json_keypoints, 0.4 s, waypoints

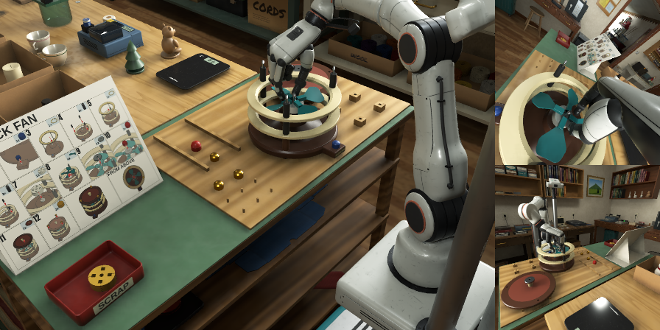R 587 -107 133, 5 3 -100, 30 95 4, 9, tips 21 44 177, 22 88 178, 9 61 101, -14 55 89, -30 54 80. Base. Camera -240 860 883, 56 -54 -62, -71 -70 -3
{"arm": {"points": [580.6, -110.2, 253.2, 582.3, -120.3, 132.8, 590.9, -92.7, 134.1], "thumb": [21.2, 44.5, 176.5], "index": [22.1, 88.3, 177.7], "middle": [9.3, 61.1, 101.5], "ring": [-13.8, 55.4, 89.3], "little": [-30.4, 54.4, 80.5]}, "base": [0.0, 0.0, 0.000]}

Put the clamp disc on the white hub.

{"arm": {"points": [587.8, -122.1, 301.8, 585.7, -137.9, 181.1, 602.7, -100.2, 183.0], "thumb": [21.3, 33.8, 176.5], "index": [21.7, 99.1, 177.8], "middle": [8.3, 61.7, 105.3], "ring": [-13.8, 56.4, 92.2], "little": [-29.3, 55.2, 83.8]}, "base": [0.1, 0.0, 0.000]}
